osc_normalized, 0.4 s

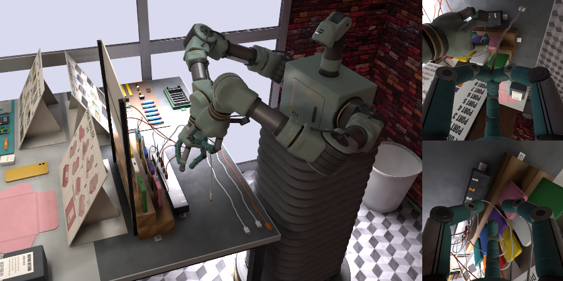R 549 -44 219, 26 -4 -96, 93 -26 26, 30, tips 0 -23 147, 20 11 146, -20 12 147. L 558 79 389, 10 -43 -90, -25 86 -44, 0, tips 0 7 134, 7 -4 134, -6 -3 134. Base. Camera 1034 944 1116, -41 -70 -59, -87 49 3

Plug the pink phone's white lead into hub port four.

[-0.216, 0.013, -0.028, -0.032, -0.131, 0.506, 0.57, 0.000, 0.000, 0.000, 0.000, 0.000, 0.000, 0.000, 0.000, 0.000, 0.000, -0.002, 0.000, 0.000, 0.000, 0.000, 1.00, 0.000, 0.000, 0.000, 0.000, 0.000, 0.000, 0.000, 0.000, 0.000, 0.000, 0.000, 0.000]
